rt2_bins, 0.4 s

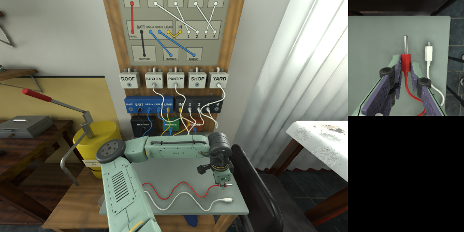R 516 -206 51, 1 -24 -97, -100 0 -1, 14. Base. Head 0 33. Camera 245 0 579, 84 0 -54, 0 -100 0

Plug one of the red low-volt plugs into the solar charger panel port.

0 152 194 167 129 129 145 255 128 128 128 128 128
